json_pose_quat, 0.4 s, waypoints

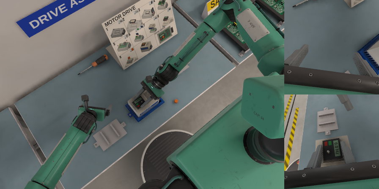R 420 41 113, 0 81 -59, 100 0 0, 43. L 530 214 115, 44 -46 -77, -71 -70 1, 110. Base. Camera 174 228 1064, 27 -22 -94, -62 -79 1
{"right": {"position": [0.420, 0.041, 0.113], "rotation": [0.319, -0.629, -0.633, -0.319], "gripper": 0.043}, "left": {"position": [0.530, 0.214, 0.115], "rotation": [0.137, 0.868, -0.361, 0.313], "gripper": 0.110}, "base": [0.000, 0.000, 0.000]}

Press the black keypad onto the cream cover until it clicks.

{"right": {"position": [0.420, 0.041, 0.096], "rotation": [0.314, -0.633, -0.635, -0.313], "gripper": 0.030}, "left": {"position": [0.531, 0.214, 0.115]}}
